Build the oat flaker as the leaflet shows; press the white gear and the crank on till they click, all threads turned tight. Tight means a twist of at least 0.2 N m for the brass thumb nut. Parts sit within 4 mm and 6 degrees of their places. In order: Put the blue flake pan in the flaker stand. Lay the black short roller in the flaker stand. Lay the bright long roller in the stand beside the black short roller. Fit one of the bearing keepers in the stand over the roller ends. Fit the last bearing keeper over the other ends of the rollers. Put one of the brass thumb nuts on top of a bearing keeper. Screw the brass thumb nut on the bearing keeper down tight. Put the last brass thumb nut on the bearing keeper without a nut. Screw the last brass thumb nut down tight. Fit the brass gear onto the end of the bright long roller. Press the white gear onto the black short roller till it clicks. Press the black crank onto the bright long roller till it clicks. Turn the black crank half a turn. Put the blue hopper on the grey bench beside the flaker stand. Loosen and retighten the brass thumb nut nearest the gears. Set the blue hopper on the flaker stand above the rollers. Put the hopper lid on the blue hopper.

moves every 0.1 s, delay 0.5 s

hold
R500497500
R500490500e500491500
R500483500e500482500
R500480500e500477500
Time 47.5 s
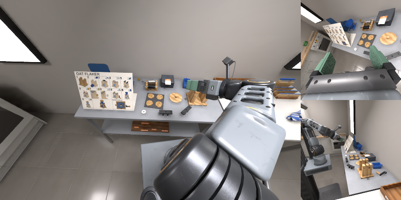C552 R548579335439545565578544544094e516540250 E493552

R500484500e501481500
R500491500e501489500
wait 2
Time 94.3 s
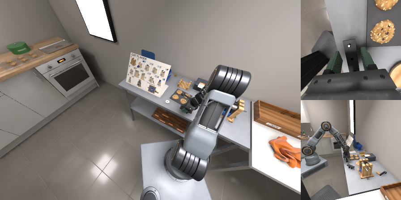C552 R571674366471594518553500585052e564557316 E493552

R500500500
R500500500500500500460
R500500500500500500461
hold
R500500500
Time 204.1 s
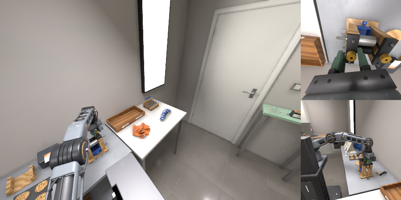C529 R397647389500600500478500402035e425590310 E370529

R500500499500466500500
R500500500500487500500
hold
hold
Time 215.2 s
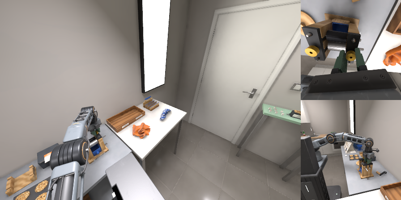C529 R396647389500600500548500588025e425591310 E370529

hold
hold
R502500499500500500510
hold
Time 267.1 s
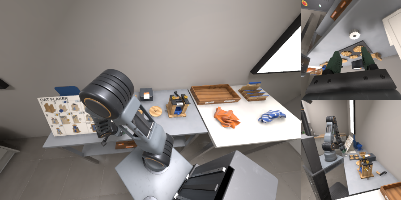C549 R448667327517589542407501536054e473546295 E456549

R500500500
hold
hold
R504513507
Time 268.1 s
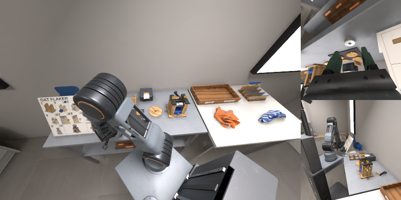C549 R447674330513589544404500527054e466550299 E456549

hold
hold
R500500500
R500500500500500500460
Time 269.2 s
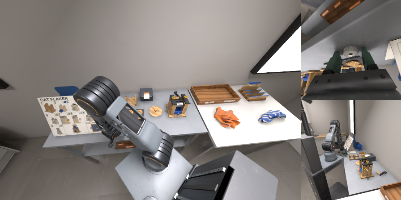C549 R448682334512589544404500527049e461556304 E456549

hold
hold
R500484501
R502467502
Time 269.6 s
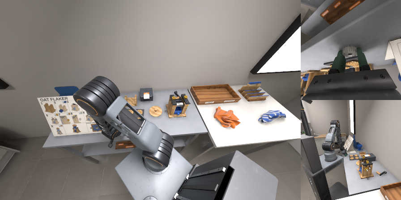C549 R448682334512589544404500527033e461556304 E456549

R510457508
R518456516
R521455521
R523454522
R525454521
R525453522
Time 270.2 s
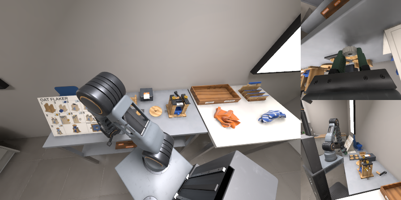C549 R450671335512589544404499527033e471548301 E456549

R526454522
R526455522
R529458523501500501500
R533463525501500503500
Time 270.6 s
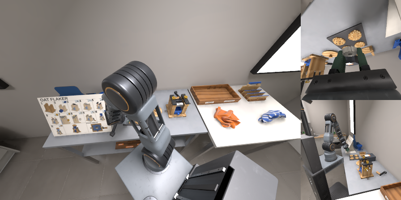C549 R460651344511589544404499527033e494538294 E456549

R537473527500499507500
R539482528500499511500
R534491524500499511500
R528497519501499510500
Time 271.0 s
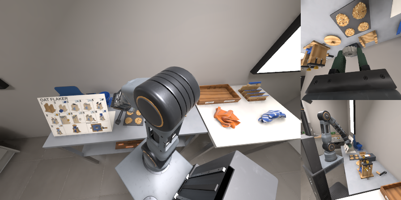C549 R472632353510589544404498527033e510536281 E456549

R524499516501499509500
R524499516500499509500
R530500517500499511500
R536500520500499513500
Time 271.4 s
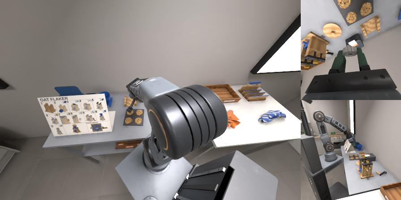C549 R487624364497590543405485526033e512537273 E456549

R542498521500498516500
R545497522500498517500
R548497522501498518500
R550498521501498518500
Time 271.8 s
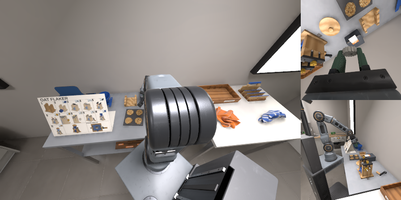C549 R498623371483588543408470524033e509536277 E456549

R550500519501499518500
R550502517500499518500
R550504515500498518500
R551504514500498518500
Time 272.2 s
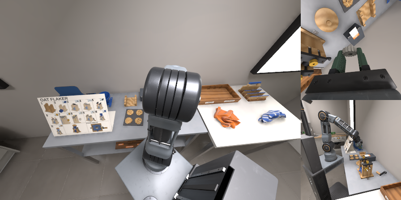C549 R517622380460581543418448522033e512537292 E456549

R551502513500499519500
R551500512500499518500
R552501511501499518500
R553503510501499518500
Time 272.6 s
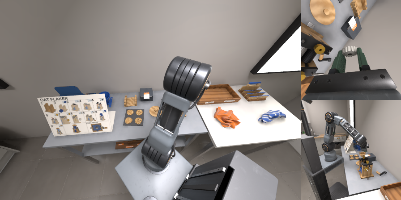C549 R539622387439567542434427519033e528543310 E456549

R549513506500498518500
R540525502500498518500
R527538497500499517500
R513547493500499515500
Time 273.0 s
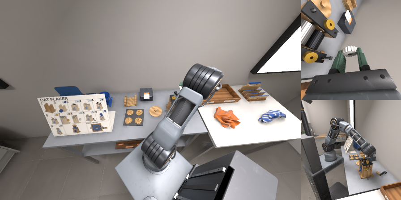C549 R562622392422548540456412518033e548558321 E456549

R503551491500499513500
R499549491500499512500
R499539493500500509500
R499526495500500505500
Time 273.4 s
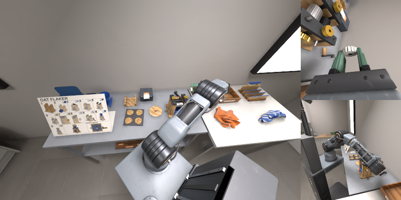C549 R579632393411526538479404517033e565582327 E456549

R499511497500500502500
R499504499
hold
hold
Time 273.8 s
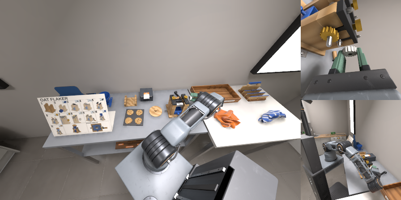C549 R580652390407509537497401516033e571601329 E456549

R499500500
hold
R500500500
hold
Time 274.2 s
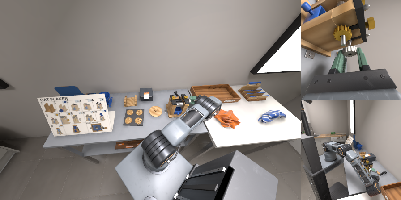C549 R580655389407507537499401516033e571604329 E456549

hold
R497500500498499500500
R494500500496499500500
R492500500
R492500500
R493501499
R494500499
R495500500
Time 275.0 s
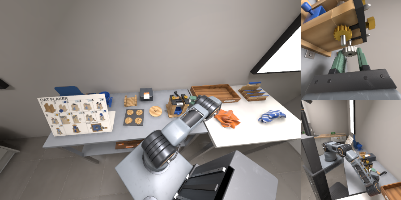C549 R580656389407508536499402517033e571604329 E456549

R497500500
hold
hold
R496500499
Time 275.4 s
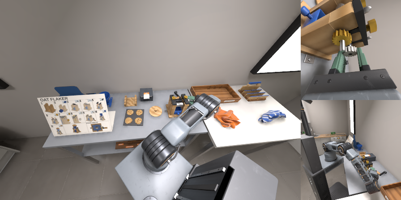C549 R576656389407509536499402520033e570600330 E456549

R491500499
R488500500
R489500500
R489500499
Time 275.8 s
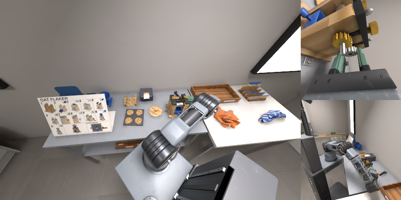C549 R575656389407509536498402520033e570600330 E456549

hold
R489500499
hold
R489500500
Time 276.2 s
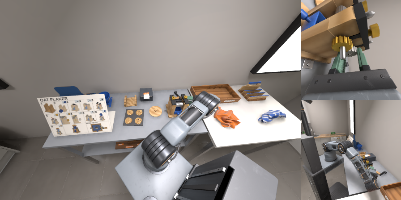C549 R573656388407509536498402520033e568597330 E456549

R493500500
R497500500
R501500500
R505500500
R505500500
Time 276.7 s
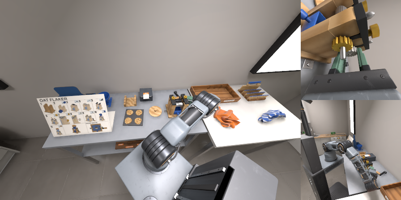C549 R572656388407509537498402520033e568597330 E456549

R504500500
R503500499
hold
R503500499499500500513
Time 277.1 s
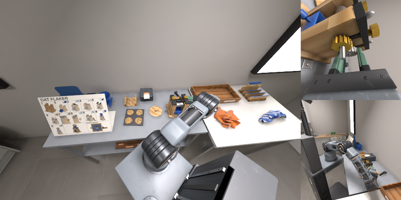C549 R574656389407509536498402520033e570599330 E456549

hold
hold
hold
R500500500
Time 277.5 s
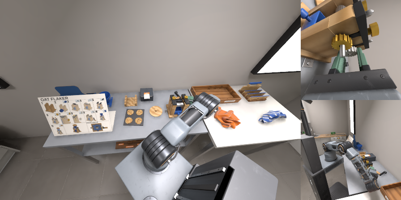C549 R575656389407509536498402520033e570599330 E456549

R498500501
R501500500
R515499498501499499500
R526498497502498496500
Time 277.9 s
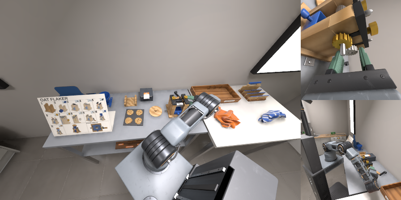C549 R575656388407509536498402521046e569599330 E456549

R519500506503495490500
R504501518504492484500
R496502524504491481500
R497503523504492480500
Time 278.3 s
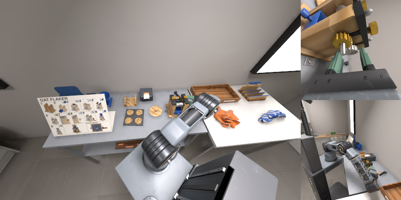C549 R576656388407509535498402521046e570599330 E456549

R497503520505492480500
R495503518505491481500
R494504517505491481500
R494504516505492480500
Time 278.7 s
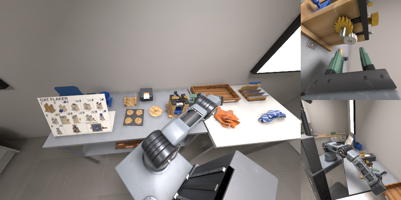C549 R582656394408527527476404514046e569606332 E456549

R492503515505492480500
R491503515504492480500
R490503516504491480500
R490503516505491481500
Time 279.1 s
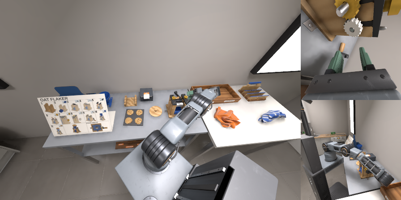C549 R580657402416551518448415502046e565605337 E456549

R490504516505491481500
R490505517504492480500
R490507518504492480500
R491508518505492480500
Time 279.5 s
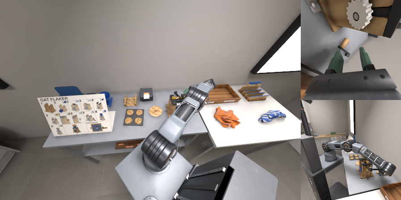C549 R576659409433573513426434489046e558596341 E456549

R491509518505491480500
R491509517504491481500
R492509517504492482500
R493509515504493483500
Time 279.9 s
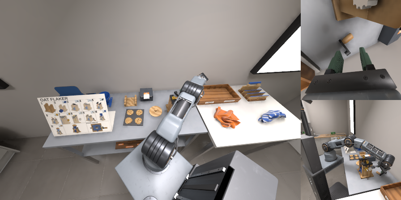C549 R572661416455589511412458475046e551589344 E456549

R495506511503495488500
R497503507502497493500
R500501503501499496500
hold
